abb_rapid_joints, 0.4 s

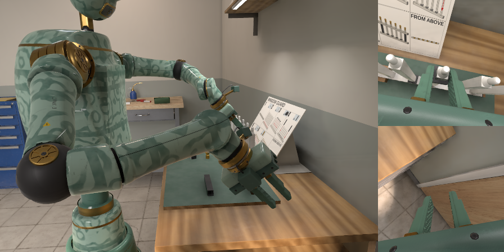R joints 19 58 -20 110 -160 71 121, 524 -389 168, 68 1 -73, 70 -32 64, 28. L joints 89 27 -102 102 66 -85 113, 563 93 199, 65 0 -76, 1 -100 0, 24. Torso joints 415. Base. Camera 319 -891 455, 4 97 -23, 100 -5 -3
T_ROB_R: MoveAbsJ [19.1,58.1,-20.4,109.9,-160.4,70.6,121.0], vmax, fine, tool0;
T_ROB_R: g_MoveTo 28.0;
T_ROB_L: MoveAbsJ [88.9,27.0,-101.8,102.0,65.6,-85.1,113.0], vmax, fine, tool0;
T_ROB_L: g_MoveTo 24.0;
Set_torso [415.2];
Set_base [0.0,0.0,0.0];

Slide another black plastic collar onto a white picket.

T_ROB_L: MoveAbsJ [81.3,24.9,-104.9,96.2,54.7,-78.6,114.0], vmax, fine, tool0;
T_ROB_L: g_MoveTo 14.2;
Set_base [0.0,-0.1,0.0];
